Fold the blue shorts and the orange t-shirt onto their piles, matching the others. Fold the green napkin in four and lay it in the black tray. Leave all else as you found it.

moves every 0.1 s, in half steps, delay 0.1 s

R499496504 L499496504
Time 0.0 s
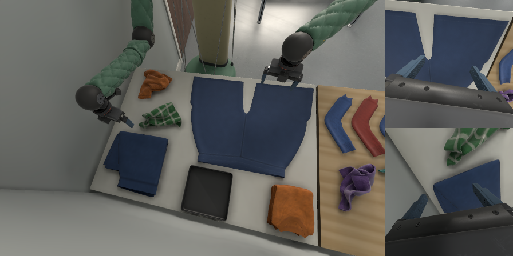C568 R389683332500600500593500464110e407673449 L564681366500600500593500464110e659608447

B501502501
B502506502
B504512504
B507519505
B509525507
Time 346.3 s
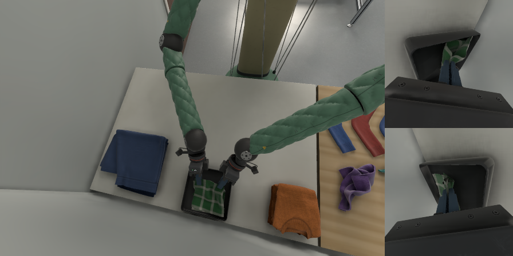C568 R476711266499573432515568572003e449666428 L497709263453569445485432428003e624607339

R506518521502500501500 L507520523
R507516519 L507516519503500499500
R507514517503500499500 L507516519
R504512514 L505512516
R503508511502500501500 L506512513502500501500
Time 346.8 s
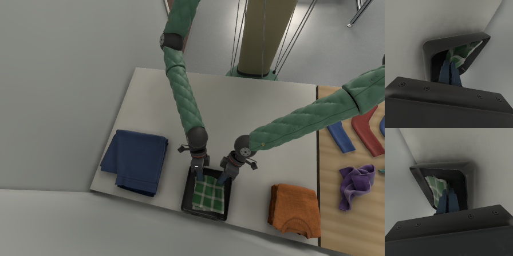C568 R477716271500574433516566573003e448668432 L498715268453570446484433427003e626611340

R503506509 L505506510
R504504508 L504504508
hold
hold
L503496503
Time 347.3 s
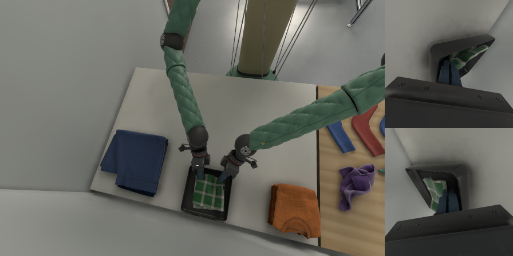C568 R477718273500575433516566574003e448669433 L499717270453570447484434427003e626613340

hold
R502496501500500500510 L503496503501500498505
R502494501500500500505 L502496501
R503492499500500500511 L501494498500500500511
R501490496 L503494499
R502490494500500500514 L503490497500500500506
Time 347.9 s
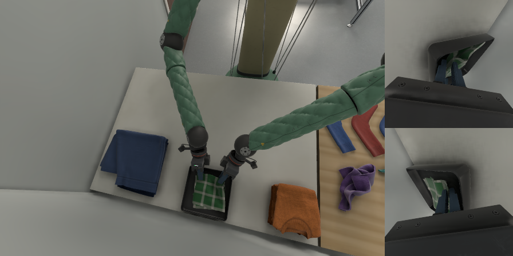C568 R477718272500575433516566574006e448669433 L498716269453571447484434426014e626612340

R501490496 L503490497
R502488501 L504490501
R501484504 L505488506
R501482509 L508484507e487490500
R502480513 L511480512
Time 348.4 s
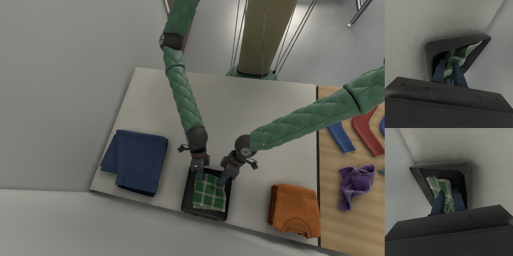C568 R477715272500575433516566574020e448668432 L499714268453571447484434426020e626611339

R501478517500500500503 L514478515500500500503
R502474520 L515476518
R502470521 L515472518
R503466524 L519470521
R500466525 L519470521
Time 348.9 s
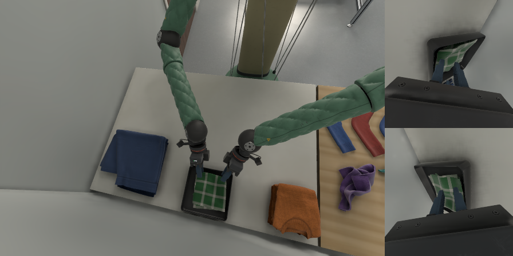C568 R477710277500575434516566574023e445667436 L502708272454571447484434426023e632606338

R496468520504500499500 L519470514505500497500
R491472514509500499500 L518474504508498494500
R487472508511500497500 L516474497509496492500
R486472510511500497500 L515478499511496493500e471458491
R488474511511500499500 L514474496511496493500
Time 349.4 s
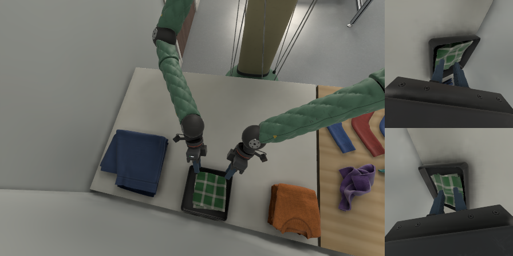C568 R474702280501579438517561578023e440664437 L506702273458575450483439423023e635599336

R490474512511500499500 L516474497509496492497
R488470511511500497500 L518474497509496490497
R488472511509500497500 L520476498509496490500
R488472511511500497500 L518474497511496493500
R488474511511500499497 L517474499511496493500
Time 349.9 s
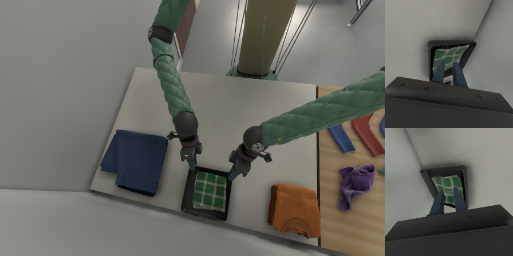C568 R471696283503584446518553583023e436660435 L510696272465582455482447417020e633587334

R486472510511500499500 L517476499509496492500
R488474511511500497500 L515474499509496492500e477486499
R488472511511500497500 L516474497509496492500
R490474512509500499500 L515474499509498492500
R494482506 L512484502
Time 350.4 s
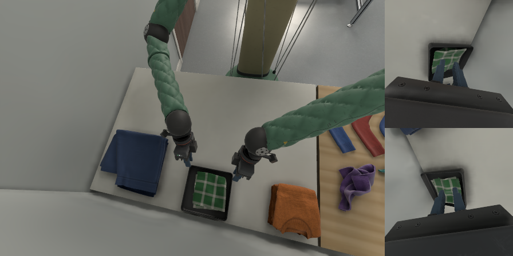C568 R467690285504589455519544588020e433656433 L513690270472588461481456412020e633580333

R499492504503500499500 L506492502503500499500
hold
hold
R503496499500502500500 L505498504
R502496494500506500500 L507496504
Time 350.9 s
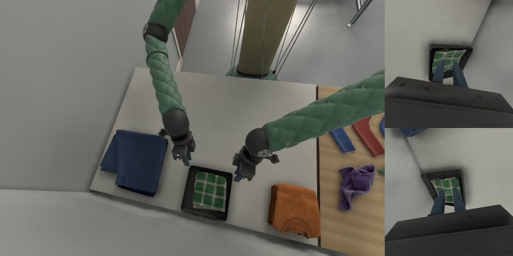C568 R466689286505590456520542589020e432654433 L514689270474589463481458412020e633578333

R501498490501512498500 L509492505
R502500486501516496497 L511492506500500500503
R502502482501518496500 L513492506
R500502479501522496500 L515490505500500500504
R500504475500528494497 L517488505
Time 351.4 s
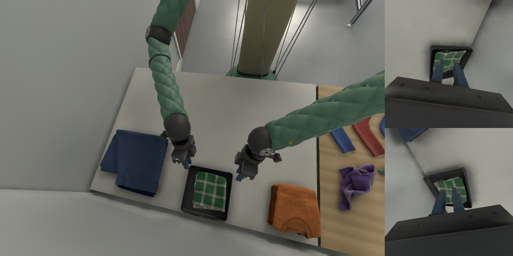C568 R466690282502590457532540586017e436655429 L516688271474589463480458412024e635578333

R501504471501530492495 L517488507
R500508473502532492500 L518488508
R500508473502532494500 L519486506499500502503e500502500
R500508475500532494500e551508459 L519486506e502502501
R502508475501532492497 L518486508
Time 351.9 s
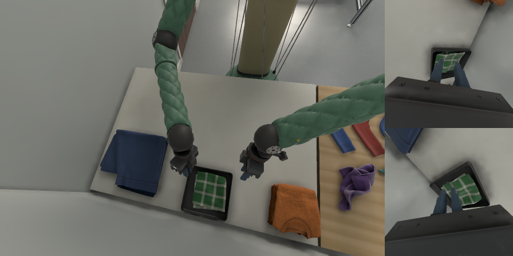C568 R465692274496591458558536573012e444657422 L520685272473589463481458412027e639575333

R503516478502532492500 L518492510
R500508475502532494500 L518486508502500501503
R501512477502532492500 L520488509
R500512479501534492500 L519488506499500502500
R502512480501534492500 L518486508
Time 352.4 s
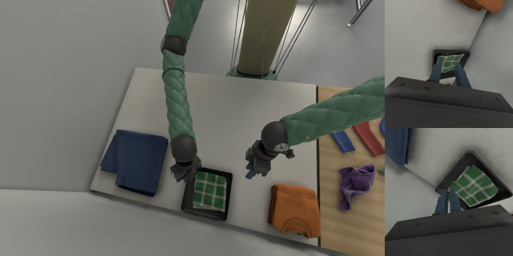C568 R465697267491592462579530554007e453659415 L525683273473589464481458411030e644573333

R502514482502532492503 L520488509500500500503
R502516482502532494503 L521486507
R501518484502532494493 L518488508500502500500
R504520482501532492500 L518488508
R502518482501532492500 L519488506499500502503
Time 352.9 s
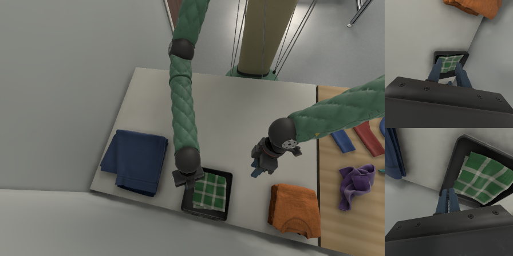C568 R465702262487593467593523528000e462659408 L529680275472589464480458412033e650571333

R503522484502532492500 L519488506
R500522485502532494500 L518490508
R502524486502532494500 L518488508e498500499
R502522488501532492500 L518488508502500501503
R504520489501528492500 L515488507
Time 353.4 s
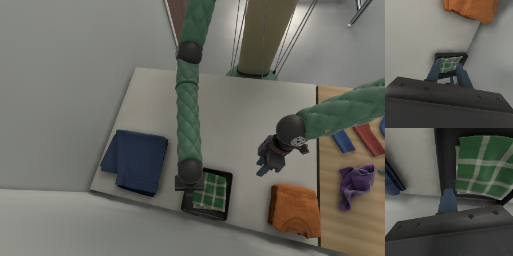C568 R465709257485595473599516500000e471656401 L534678276471589463481457412039e655569334

R501520492502526494500 L515490507
R504516495501522496500 L511490506
R503512497501518496500 L509492505
R501508498499512497500 L506494506
R501504498499508497500 L505494506
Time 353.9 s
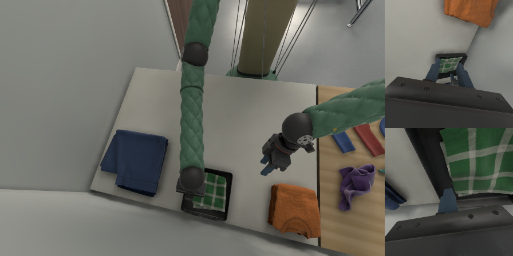C568 R465715254484596477597511479000e478654396 L537676277471589464481458411039e658567334

hold
R499496502500502500500
hold
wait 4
L499498504
hold
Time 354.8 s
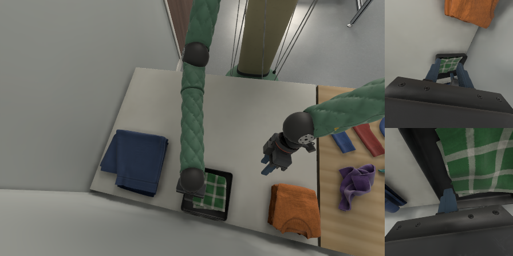C568 R465716254484596477597510477000e479653395 L537676277471589464481458411039e659567335

hold
hold
R501498503
R501500503
R499504502
R499508502
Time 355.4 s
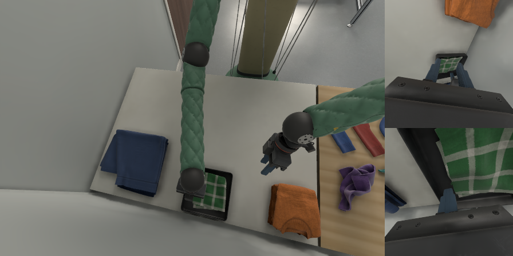C568 R465716254484596477597510476000e479653395 L537676277471589464481458411039e659567335

R499510502
R499510502
R499510502
R499508502
R499506502
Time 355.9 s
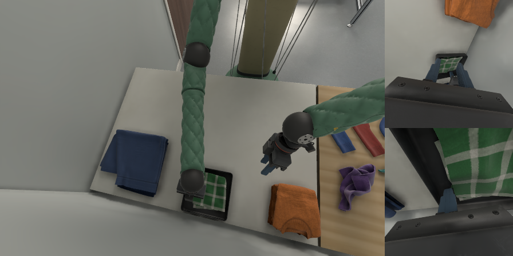C568 R465720254484596477597510476000e480653394 L537676277471589464481458411039e659567335

hold
R501500504
L501498503
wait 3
R501498503
R500498500
R499498497
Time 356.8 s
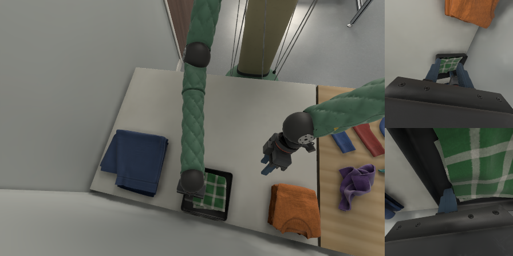C568 R465720254484596477597510476000e480653394 L537676277471589464481458411039e659567335

R497498495
R497498495
R497498495
R497498495
R497498495
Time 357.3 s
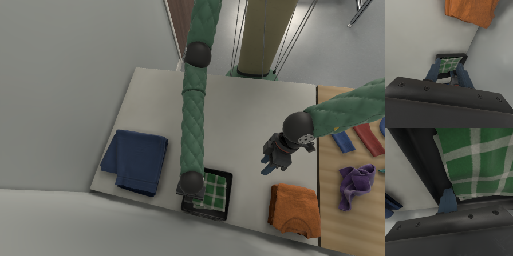C568 R464721252484596477597510477000e481650392 L537676277471589464481458411039e659567335

R497498497
R497498497
R497496497
hold
hold
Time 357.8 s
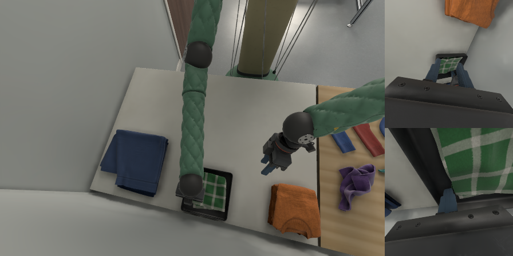C568 R464721250484596477597510477000e482648389 L537676277471589464481458411039e659567335

hold
R498496499
R499496497
R497498495
R497496495
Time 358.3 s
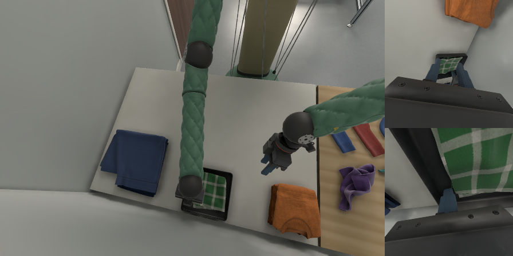C568 R463721249484596477597510477000e482647388 L537676277471589464481458411039e659567335

R499496497
R501494498
R499494497
R499494497
R501494498
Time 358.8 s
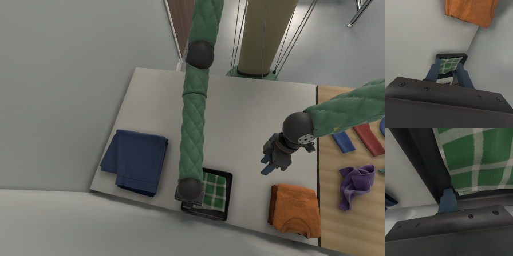C568 R462721247484596477597510476000e484644386 L537676277471589464481458411039e659567335

R500494500
R498492499
R498494499
R498492499
hold
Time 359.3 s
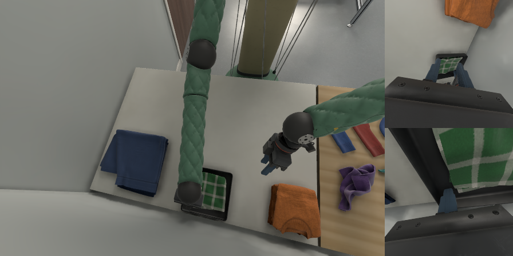C568 R462721244484596477597510477000e486639382 L537676277471589464481458411039e659567335

R501492509500500500500
hold
hold
hold
hold
hold
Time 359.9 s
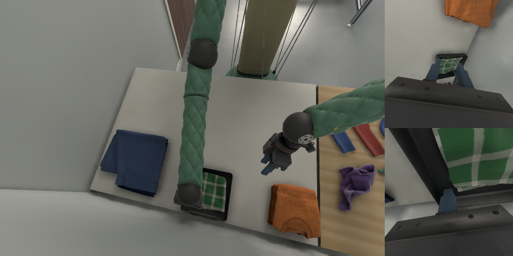C568 R462721244484596477597510477000e487636380 L537676277471589464481458411039e659567335

R500492515
hold
hold
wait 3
R504482508498500499500
R501484515
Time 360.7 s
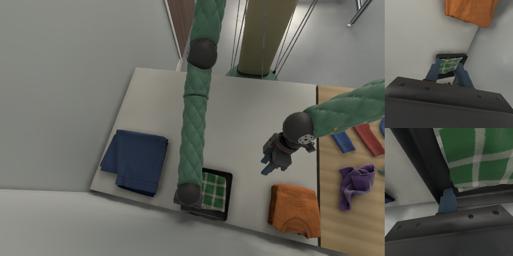C568 R462721244484596477597510477000e486637381 L537676277471589464481458411039e659567335

R502486520
R500492521
R501490515
R503494516
R505498516
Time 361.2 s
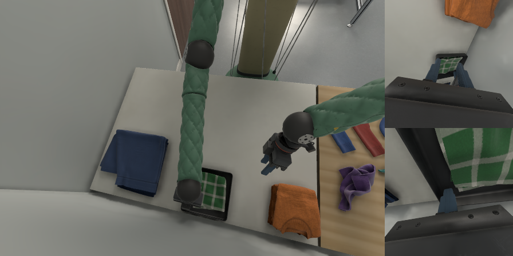C568 R462719246484596477597510477000e484642385 L537676277471589464481458411039e659567335

R505496516
R505496516
R503496516
R502498513
R501500509
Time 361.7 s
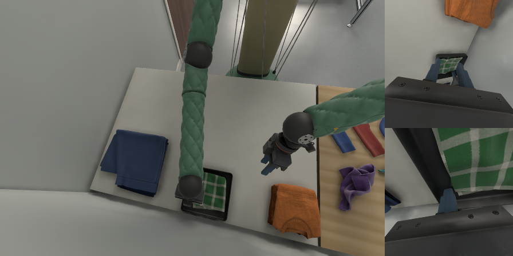C568 R463719249484596477597510477000e482648389 L537676277471589464481458411039e659567335

R502502507
R502506507
hold
hold
R499498502
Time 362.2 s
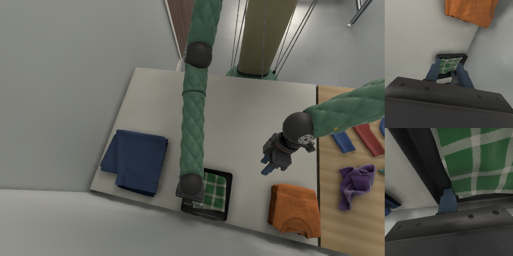C568 R464720250484596477597510477000e482649390 L537676277471589464481458411039e659567335

R500498500
R499498497
R499496497
R499496496
R499496497
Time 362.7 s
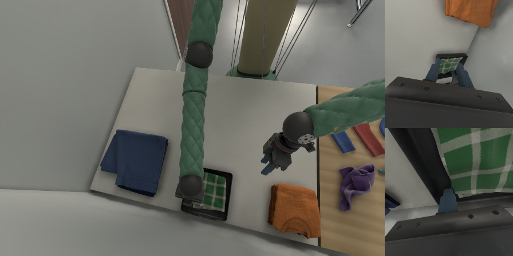C568 R463720249484596477597510477000e483647388 L537676277471589464481458411039e659567335

R499496497
R498496499500500500500
R499496497
hold
R501496498
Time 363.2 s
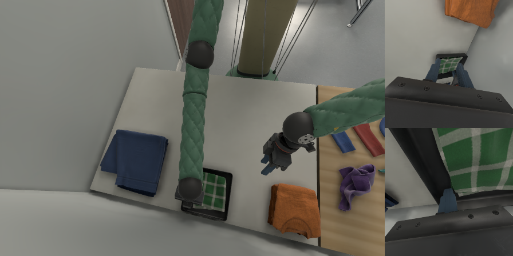C568 R463721248484596477597510477000e484644386 L537676277471589464481458411039e659567335

R498496499
R498496499
hold
R499496504
hold
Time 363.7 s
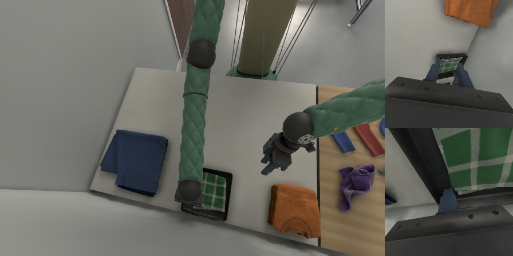C568 R463720246485596477597510477000e485641383 L537676277471589464481458411039e659567335

hold
hold
hold
hold
hold
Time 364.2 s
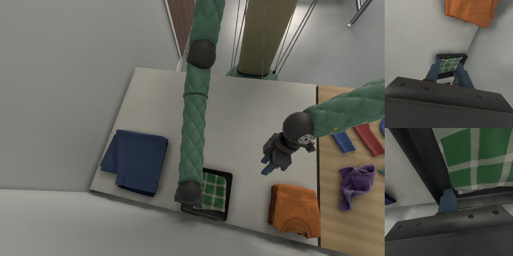C568 R463720246485596477597510477000e485640383 L537676277471589464481458411039e659567335

hold
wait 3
R500492506 L503496505500500500503
R500488506 L504494508500498500505
R500476506 L507492511500496500500
R501464509 L508490513502496501504
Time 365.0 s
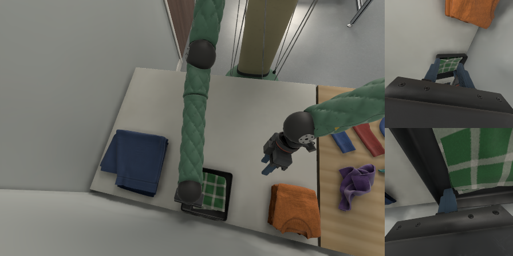C568 R462720245484596477597510477000e485640383 L538676277471589464482458411044e660567335

R501450511 L512490516501494503500
R505446512500500500510 L513488519501492503506
R506456513500500500507 L516488522502490501500
R508468515498500499514 L518486523504490501505
R510470522497500497500 L520488523504490501500
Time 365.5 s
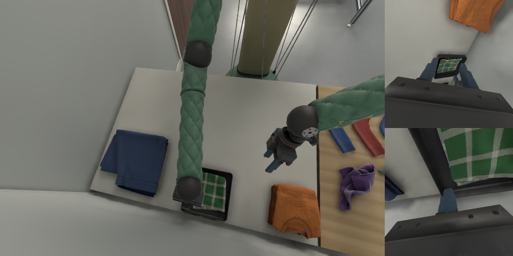C568 R463711247484596477597510477000e481645387 L540674280472589464487459410054e664565335

R514462530497500497518e488510513 L520486523504490501505e504500501
R519450538497498497500 L519486525504488501500
R519444546497498497514 L520484523502488501506
R522444549495500496500 L519486525502490501500
R522446551495500496511 L517484524504490501505
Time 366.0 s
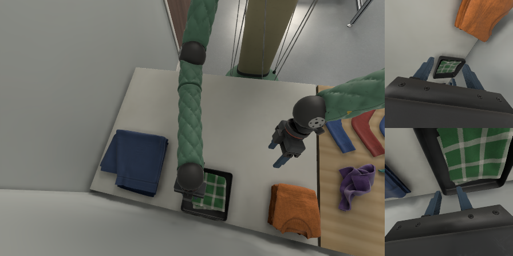C568 R467699255486596474597508477042e475654397 L546671286475590464497462408070e669563337

R523450553497498497500 L519486525504488501500
R521454553497498497509 L521486521504488501506
R520456555 L520488523504490501500
R522458557498500499508 L518486523502490501505
R524458558 L517486524502488501500e504498501
